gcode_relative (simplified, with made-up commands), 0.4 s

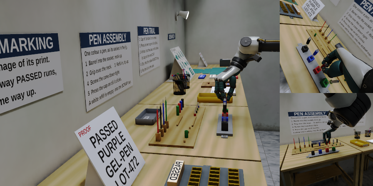R 448 -455 110, 1 8 -100, 84 54 5, 4, tips 15 36 124, 25 55 126, 6 54 125, -10 43 56, -22 42 51. Base. Camera 381 800 394, 33 -92 -20, -94 -33 -5

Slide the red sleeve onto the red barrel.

G91 G1 X0.5 Y0.1 Z0.1 A0.0 B0.0 C0.0 S26.9
M100 (thumb) 0.2 -9.3 0.2
M100 (index) -0.4 13.3 -0.9
M100 (middle) 0.0 12.6 0.0
M100 (ring) 0.2 -1.4 3.2
M100 (little) -0.4 -1.6 3.6
